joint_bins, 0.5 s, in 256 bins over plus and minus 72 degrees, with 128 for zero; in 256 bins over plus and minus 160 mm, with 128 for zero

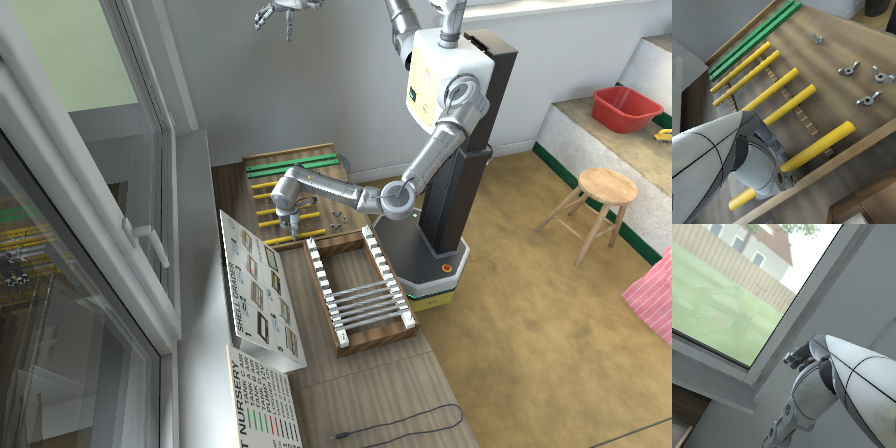R joints -12 128 29 112 -102 43 -115, 589 -354 492, 43 0 -90, 89 -15 43, 104, tips 9 -10 133, 25 112 135, 7 113 135, -11 113 131. L joints 49 39 -45 80 73 -84 -52, 679 255 31, 1 36 -93, 1 93 36, 6, tips 16 -35 134, 17 -66 135, 7 -47 80, -11 -43 71. Torso joints 731. Base. Camera 809 1207 1101, -20 -66 -73, -96 28 0

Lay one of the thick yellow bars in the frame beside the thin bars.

128 128 128 128 128 128 128 255 128 128 128 128 128 128 128 128 128 128 128 128 128 128 128 128 128 128 128 0 128 121 126 129 135 126 128 128 125 128 128 126 128 128 128 128
